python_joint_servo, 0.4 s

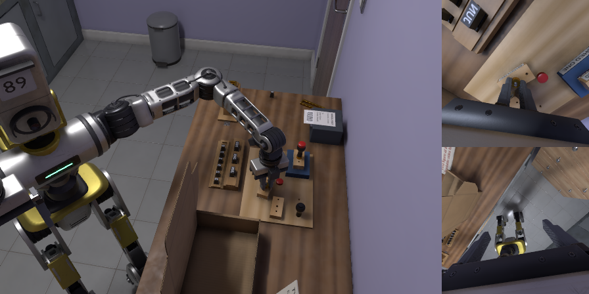R joints 162 19 -131 71 -27 108 -143, 374 -151 449, 0 0 -100, 0 -100 0, 110. L joints 112 84 -119 89 -88 83 -16, 383 516 46, 0 0 -100, 35 94 0, 17. Torso joints 379. Base. Camera 876 -105 1057, -52 45 -73, 66 75 0
right.servo_j([2.819, 0.325, -2.293, 1.233, -0.480, 1.890, -2.505])
right.gripper.move(0.110)
left.servo_j([1.950, 1.472, -2.079, 1.556, -1.533, 1.441, -0.287])
left.gripper.move(0.017)
torso.move(0.379)
base.move(0.000, 0.000, 0.000)

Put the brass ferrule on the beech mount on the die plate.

left.servo_j([1.949, 1.475, -2.079, 1.562, -1.535, 1.439, -0.284])
left.gripper.move(0.032)
